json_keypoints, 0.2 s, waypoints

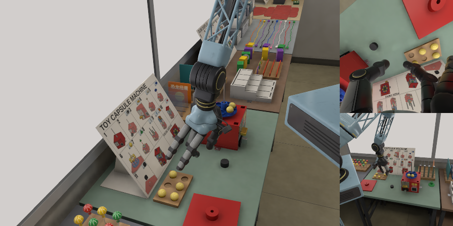R 427 337 128, 9 2 -100, -31 95 -1, 36, tips 0 -30 176, 30 125 157, 0 29 179, -30 125 157. Camera -343 672 785, 82 -24 -52, -32 -94 -7
{"arm": {"points": [416.4, 333.9, 247.8, 436.2, 310.3, 128.5, 418.7, 363.2, 128.1], "thumb": [0.0, -30.4, 175.9], "index": [30.3, 124.9, 156.7], "middle": [0.0, 28.6, 178.5], "ring": [-30.3, 124.6, 156.9]}}

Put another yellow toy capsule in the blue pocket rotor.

{"arm": {"points": [404.3, 385.2, 231.6, 421.5, 361.8, 111.8, 400.6, 413.8, 111.8], "thumb": [0.0, -30.8, 176.1], "index": [30.3, 124.3, 157.0], "middle": [0.0, 29.2, 178.4], "ring": [-30.3, 124.3, 157.2]}}
